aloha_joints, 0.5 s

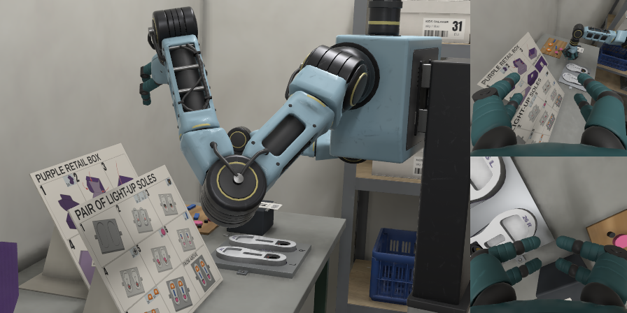R joints 27 30 -29 79 43 -89 36, 503 -262 66, 1 10 -99, 95 -30 -2, 18, tips 19 -17 109, 19 17 109, -19 17 109, -19 -18 109. L joints 17 47 17 134 94 -90 78, 412 198 454, 44 -69 -57, -85 -53 0, 85, tips 19 51 131, 19 -51 131, -19 -51 131, -19 51 131. Torso joints 836. Base. Camera -297 1341 592, 44 -88 -19, -89 -45 3
[0.304, 0.818, 0.302, 2.341, 1.638, -1.579, 1.367, 0.76, 0.019, 0.051, 0.131, 0.019, -0.051, 0.131, -0.019, -0.051, 0.131, -0.019, 0.051, 0.131, 0.470, 0.527, -0.499, 1.379, 0.747, -1.557, 0.625, 0.16, 0.019, -0.017, 0.109, 0.019, 0.017, 0.109, -0.019, 0.017, 0.109, -0.019, -0.018, 0.109, 0.836, 0.000, 0.000, 0.000]

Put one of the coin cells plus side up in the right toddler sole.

[0.302, 0.817, 0.305, 2.342, 1.640, -1.580, 1.367, 0.77, 0.019, 0.051, 0.131, 0.019, -0.051, 0.131, -0.019, -0.052, 0.131, -0.019, 0.051, 0.131, 0.636, 0.405, -0.547, 0.933, 0.727, -1.362, 0.374, 0.17, 0.019, -0.017, 0.109, 0.019, 0.017, 0.109, -0.019, 0.017, 0.109, -0.019, -0.018, 0.109, 0.836, 0.000, 0.000, 0.000]
